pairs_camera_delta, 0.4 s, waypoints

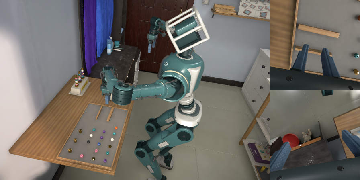R 130 -326 1521, -9 82 56, -34 50 -79, 110. L -171 67 1225, -9 82 56, -16 55 -82, 28. Base. Camera 883, 10 -82 -57

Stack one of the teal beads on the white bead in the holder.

R: position x=+0 y=+0 z=+0 | L: position x=-59 y=+119 z=-80 rotation rx=+0.1 ry=+0.0 rz=+0.0 | base forward=+0 left=+0 turn_left=+0.0
